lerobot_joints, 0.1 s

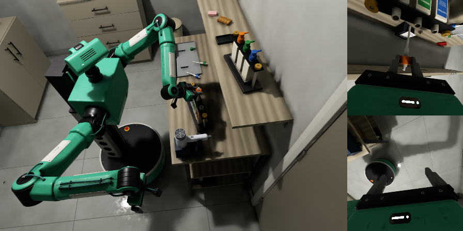R joints 18 116 -7 105 117 -95 10, 403 -566 330, 0 0 -100, 0 -100 0, 110. L joints 125 6 -116 106 -106 99 126, 599 45 281, 67 51 -53, -58 81 5, 32. Torso joints 529. Base. Camera 650 -773 1250, -15 55 -82, 99 11 -10
{"right_j1.pos": 18.2, "right_j2.pos": 116.2, "right_j3.pos": -7.5, "right_j4.pos": 104.9, "right_j5.pos": 117.2, "right_j6.pos": -94.8, "right_j7.pos": 10.1, "right_grip.pos": 100, "left_j1.pos": 125.0, "left_j2.pos": 5.8, "left_j3.pos": -116.1, "left_j4.pos": 105.5, "left_j5.pos": -105.6, "left_j6.pos": 98.6, "left_j7.pos": 125.9, "left_grip.pos": 29, "t1.pos": 528.7, "forward.pos": 0.0, "left.pos": 0.0, "turn_left.pos": 0.0}

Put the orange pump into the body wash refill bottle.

{"right_j1.pos": 18.2, "right_j2.pos": 116.3, "right_j3.pos": -7.4, "right_j4.pos": 104.9, "right_j5.pos": 117.3, "right_j6.pos": -94.8, "right_j7.pos": 10.2, "right_grip.pos": 100, "left_j1.pos": 124.8, "left_j2.pos": 3.3, "left_j3.pos": -116.6, "left_j4.pos": 104.6, "left_j5.pos": -108.2, "left_j6.pos": 99.2, "left_j7.pos": 128.6, "left_grip.pos": 23, "t1.pos": 528.7, "forward.pos": -0.1, "left.pos": 0.2, "turn_left.pos": 0.0}
